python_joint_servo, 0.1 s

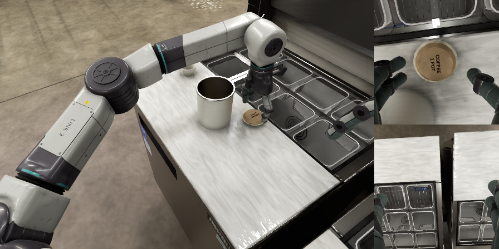R joints 157 6 -97 59 135 -113 -31, 580 -19 366, 0 0 -100, 0 100 0, 126, tips 0 -75 146, 12 74 147, -12 74 147. L joints -55 141 74 50 -78 91 -90, 763 353 68, 9 1 -100, -17 -98 -3, 79, tips 0 49 145, 12 -47 147, -12 -47 147. Torso joints 129. Camera 320 -30 599, 31 61 -73, 86 -51 -5
right.servo_j([2.733, 0.108, -1.695, 1.033, 2.355, -1.972, -0.535])
right.gripper.move(0.126)
right.move_thumb(0.000, -0.075, 0.146)
right.move_index(0.012, 0.074, 0.147)
right.move_middle(-0.012, 0.074, 0.147)
left.servo_j([-0.956, 2.469, 1.289, 0.868, -1.360, 1.586, -1.576])
left.gripper.move(0.079)
left.move_thumb(0.000, 0.049, 0.145)
left.move_index(0.012, -0.047, 0.147)
left.move_middle(-0.012, -0.047, 0.147)
torso.move(0.129)

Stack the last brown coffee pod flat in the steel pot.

right.servo_j([2.733, 0.106, -1.695, 1.031, 2.355, -1.972, -0.535])
left.servo_j([-0.979, 2.459, 1.279, 0.879, -1.356, 1.554, -1.610])
left.gripper.move(0.080)
left.move_index(0.012, -0.048, 0.147)
left.move_middle(-0.012, -0.048, 0.147)
